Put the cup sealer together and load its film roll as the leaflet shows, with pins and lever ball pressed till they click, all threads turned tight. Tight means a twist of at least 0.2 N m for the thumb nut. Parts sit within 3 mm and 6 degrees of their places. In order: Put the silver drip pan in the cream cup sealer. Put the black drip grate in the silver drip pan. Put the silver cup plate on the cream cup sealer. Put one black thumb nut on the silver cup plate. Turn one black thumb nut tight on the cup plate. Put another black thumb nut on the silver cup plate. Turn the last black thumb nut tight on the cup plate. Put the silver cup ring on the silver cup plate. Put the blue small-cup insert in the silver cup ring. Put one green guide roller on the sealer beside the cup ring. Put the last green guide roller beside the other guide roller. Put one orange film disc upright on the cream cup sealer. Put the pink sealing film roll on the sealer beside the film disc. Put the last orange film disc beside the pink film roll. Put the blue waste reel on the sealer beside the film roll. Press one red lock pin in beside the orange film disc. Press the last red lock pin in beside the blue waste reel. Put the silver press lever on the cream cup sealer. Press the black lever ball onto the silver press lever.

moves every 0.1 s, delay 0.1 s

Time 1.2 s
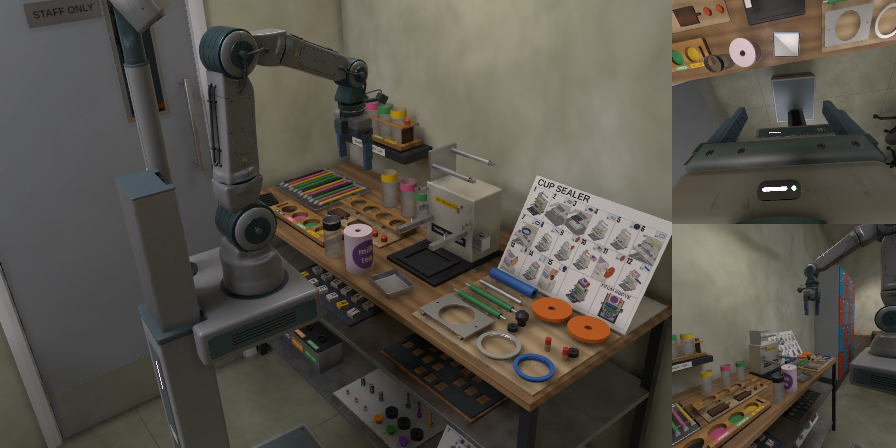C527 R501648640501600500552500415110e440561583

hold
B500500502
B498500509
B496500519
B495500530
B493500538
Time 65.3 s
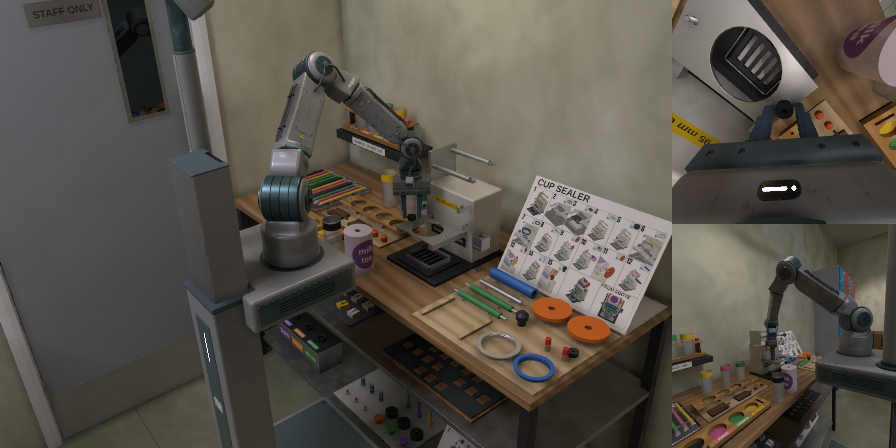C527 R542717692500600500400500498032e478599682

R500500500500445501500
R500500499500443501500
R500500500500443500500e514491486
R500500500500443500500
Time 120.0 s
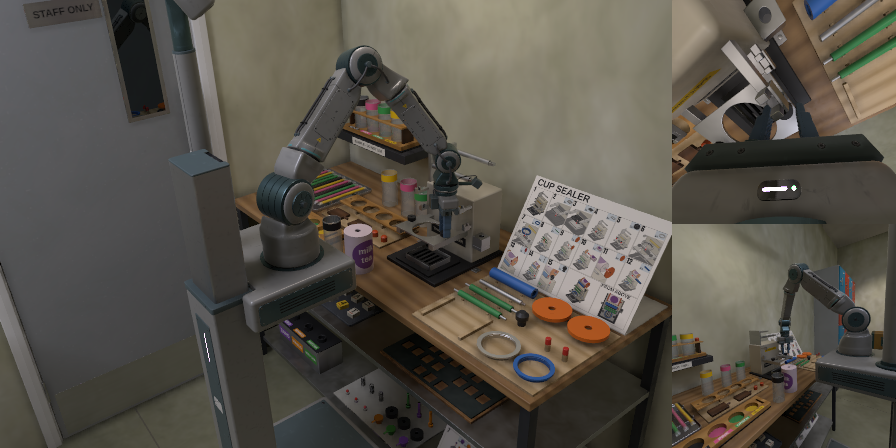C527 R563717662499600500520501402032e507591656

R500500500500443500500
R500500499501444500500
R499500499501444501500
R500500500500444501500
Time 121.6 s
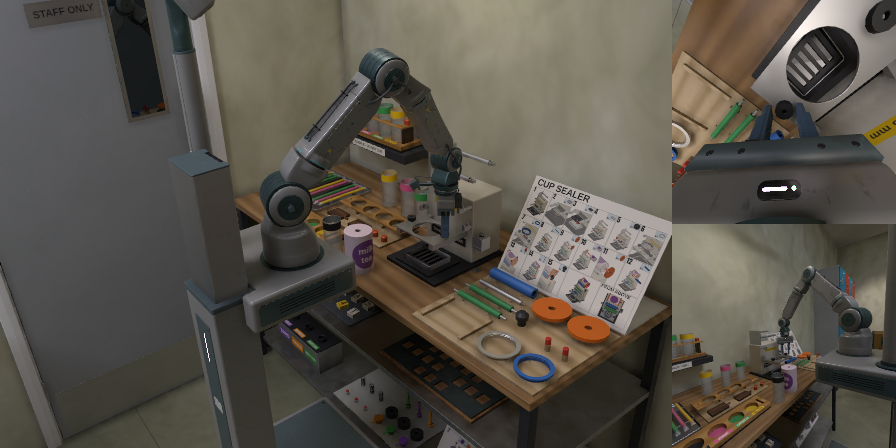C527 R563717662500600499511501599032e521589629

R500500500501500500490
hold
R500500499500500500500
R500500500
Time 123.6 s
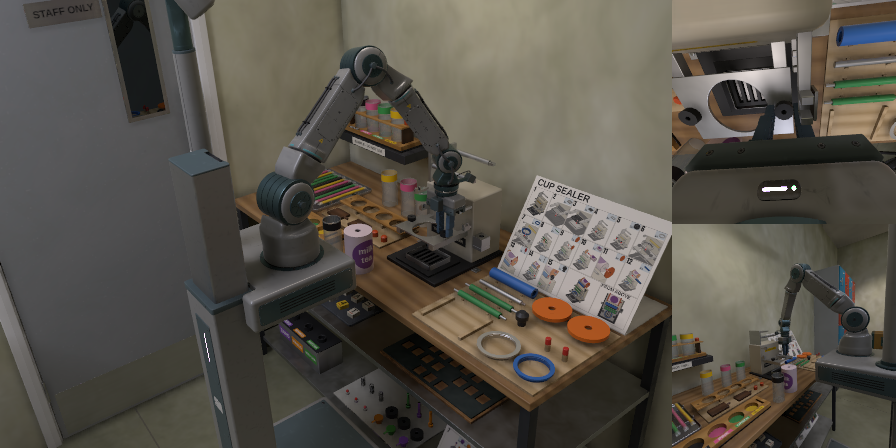C527 R563717662499600500550501413026e510590652

R500499500499557499500
R500498500500556500500e488508521
R500498500500556499500
R501498500499557499500
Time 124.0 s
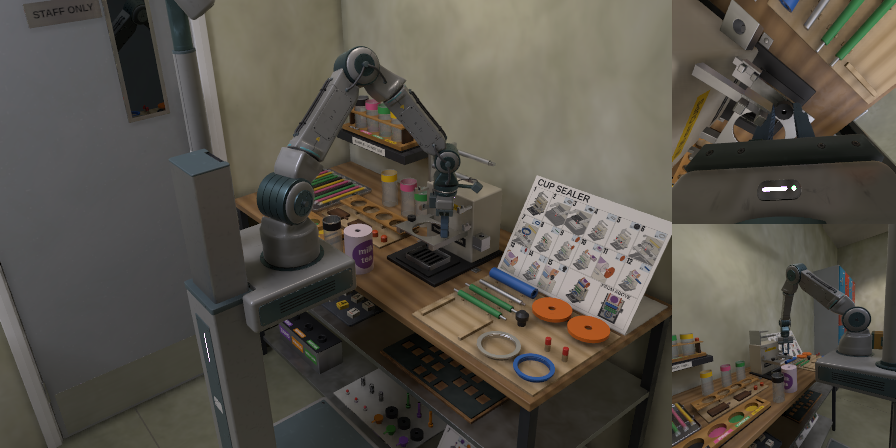C527 R563717662499600501471500404026e506593660

R501498500499557499500
R501498500500556500500
R501498500500553499500
R501498500500544499500
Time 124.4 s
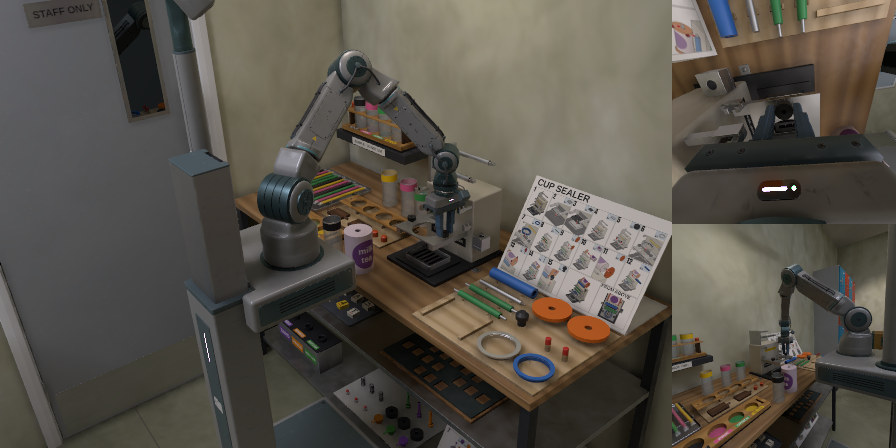C527 R563717662499600500410499456026e501597668

R501498500500532499500
R501498501500517500500
hold
hold
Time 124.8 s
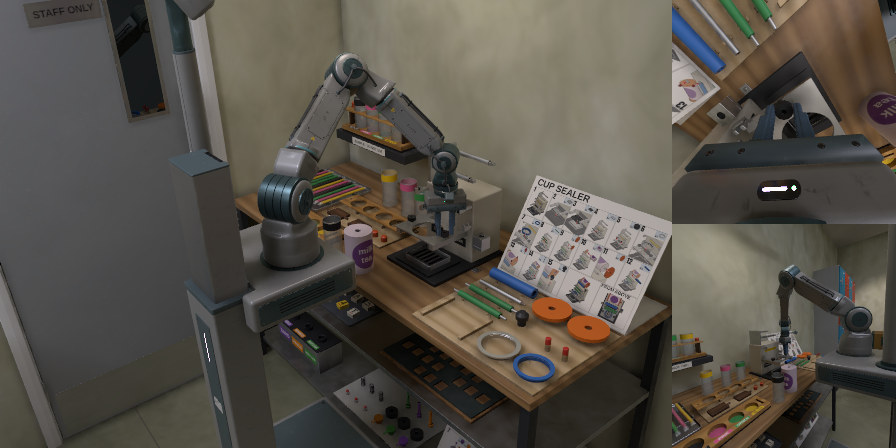C527 R563717662499600500400499494026e499600673

R500500500500500500500
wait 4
R500500500500500500500
hold
hold
hold
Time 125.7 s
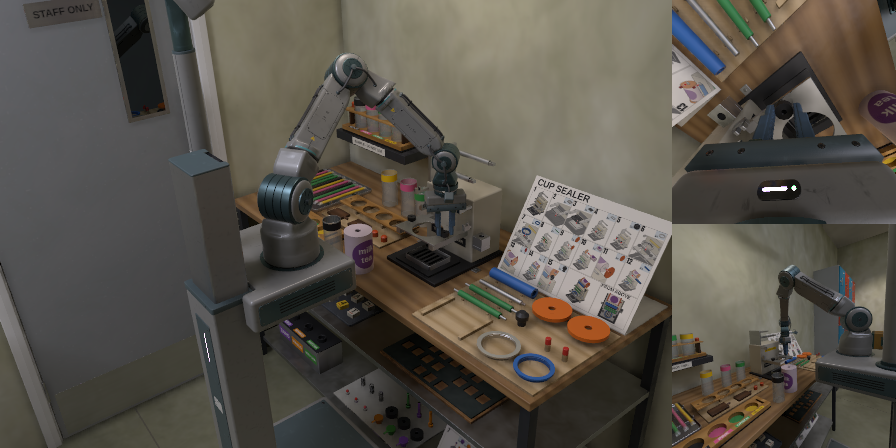C527 R563717662499600500400499494026e499600673

R500500500500500500510
R500500500500500500506
hold
hold
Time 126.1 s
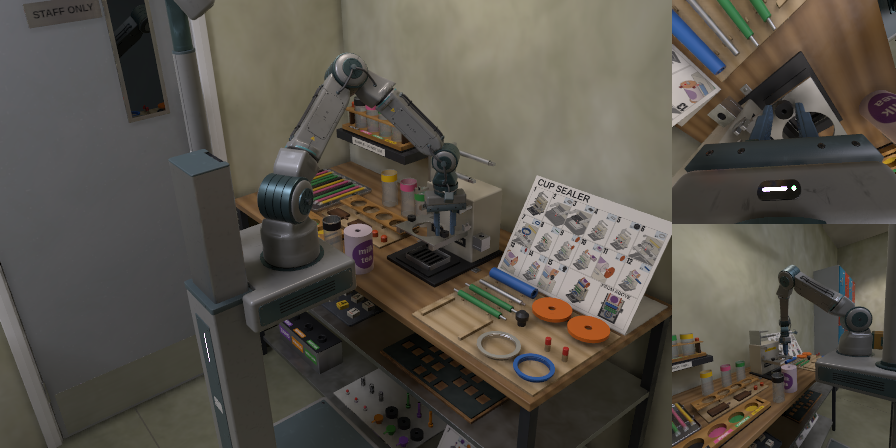C527 R563717662500600500400499494032e499600673

R500500500500494500500
R501499500500482500500
R501498500501469500500
R500498500501456500500
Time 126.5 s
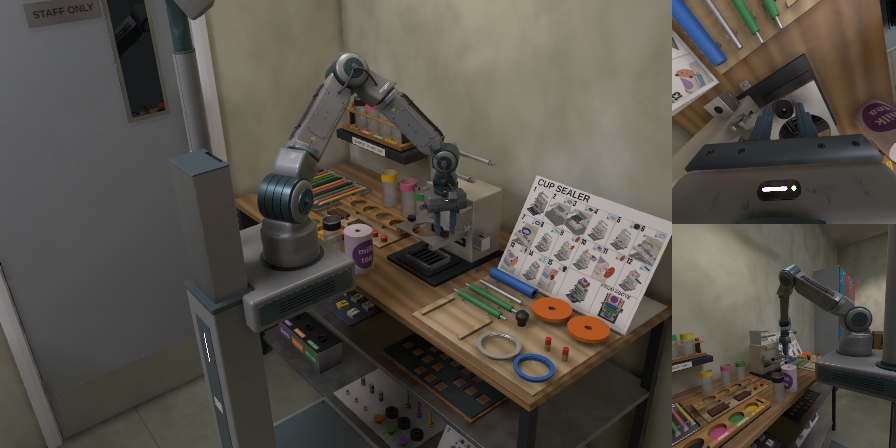C527 R563717662500600500403500478032e499599672

R500499499500448500500
R500500500500444500500
R500500500500444501500e510492483
R500500500501444501500
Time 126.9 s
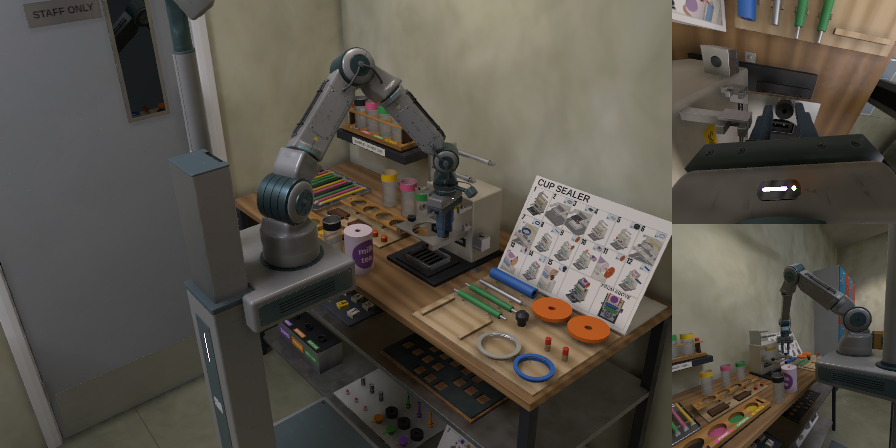C527 R563717662500600500444500417032e503594664

R500501500501443501500
R500500500501443500500
R500500500500444500500
R499500500500444500500
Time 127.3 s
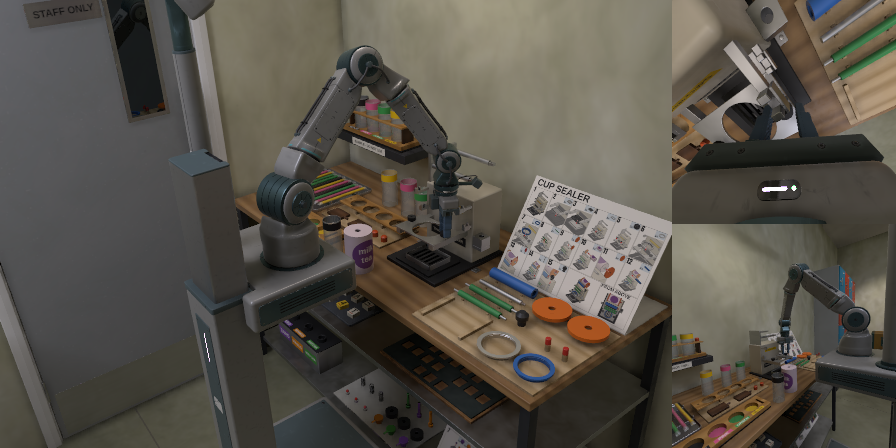C527 R563717662499600501522501402032e508591656

R500500500500443501500e508496484
R499500499501443501500
R499500500501444501500
R500500500501444500500
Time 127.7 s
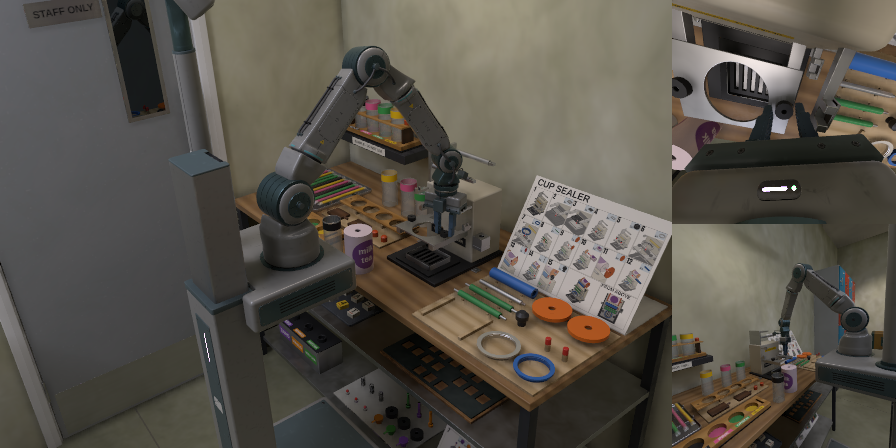C527 R563717662499600500586501449032e511589648

R501500500500444500500
R500500500500444500500
R499500500500444501500
R499500499501443501500e508500484
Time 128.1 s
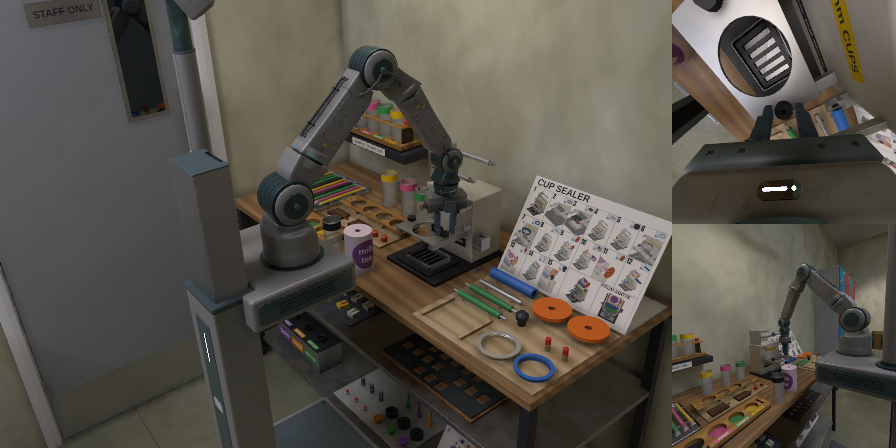C527 R563717662499600499596501528032e515588641

R500500499501443501500
R500500500501444500500
R500500500501448500500
R500500500500457500500
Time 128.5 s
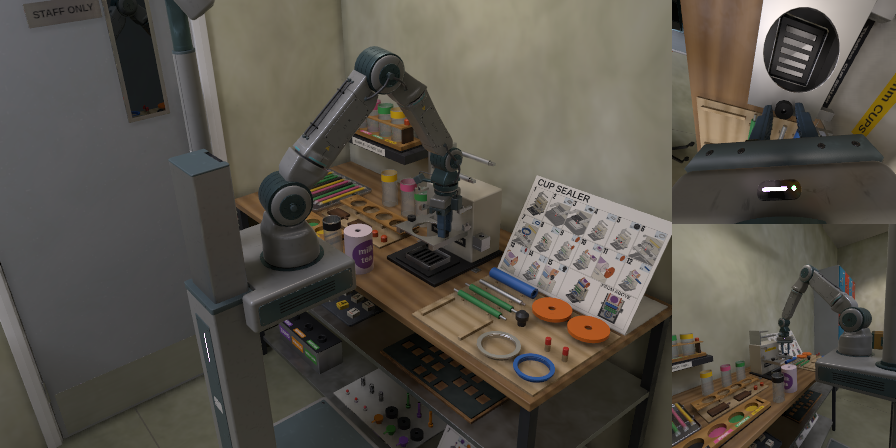C527 R563717662500600499546501589032e519588633

R500500500500470500500
R500500500500485500500
hold
hold
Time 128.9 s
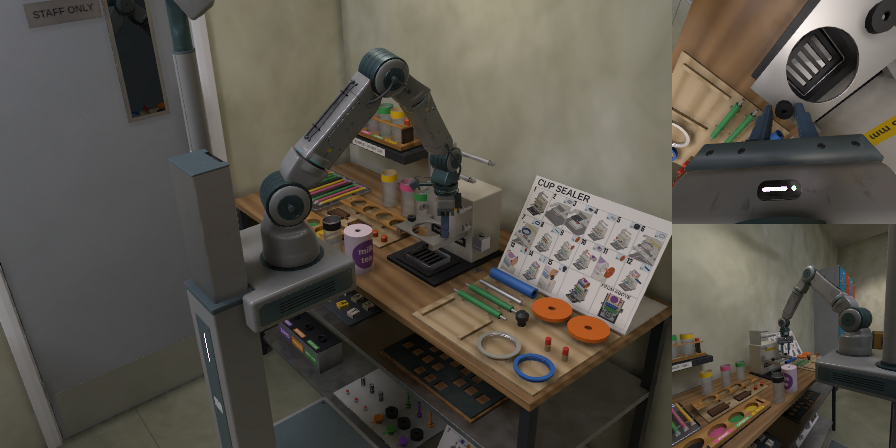C527 R563717662500600499510501599032e521589629

R500500501500500500491
hold
R500500500
hold
R500500500500505500500
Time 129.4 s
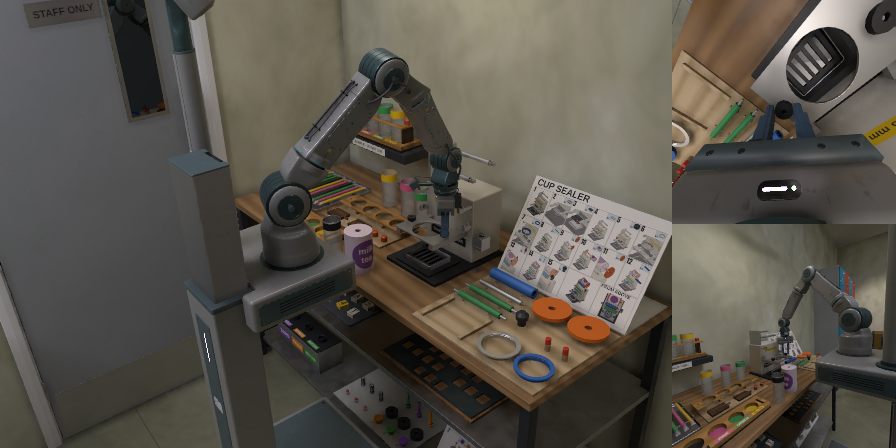C527 R563717662500600499510501599026e521589629

R500500500500517500496
R500500500500530500500
R500500500500544500500
R500500500499552500500
